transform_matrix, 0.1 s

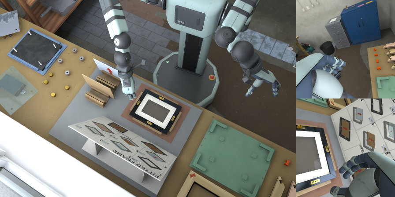R 531 -115 167, -17 -2 -99, 88 44 -16, 26, tips 13 20 104, 20 59 105, 5 58 105, -8 34 56. L 439 386 384, 38 18 -91, 43 -90 0, 81, tips 13 10 103, 18 -89 104, 3 -89 105, -11 -90 102. Base. Camera 934 213 1265, -33 -21 -92, -41 91 -6
right matrix: -0.438 0.882 -0.171 0.531 0.897 0.442 -0.017 -0.115 0.061 -0.161 -0.985 0.167; gripper: 0.026; thumb: 0.013 0.020 0.104; index: 0.020 0.059 0.105; middle: 0.005 0.058 0.105; ring: -0.008 0.034 0.056
left matrix: 0.819 0.426 0.384 0.439 0.385 -0.905 0.182 0.386 0.425 -0.001 -0.905 0.384; gripper: 0.081; thumb: 0.013 0.010 0.103; index: 0.018 -0.089 0.104; middle: 0.003 -0.089 0.105; ring: -0.011 -0.090 0.102
base: 0.000 0.000 0.000

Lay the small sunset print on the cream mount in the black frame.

right matrix: -0.576 0.808 -0.124 0.510 0.816 0.577 -0.027 -0.154 0.050 -0.117 -0.992 0.183; thumb: 0.013 0.019 0.104; index: 0.020 0.058 0.105; ring: -0.008 0.034 0.055
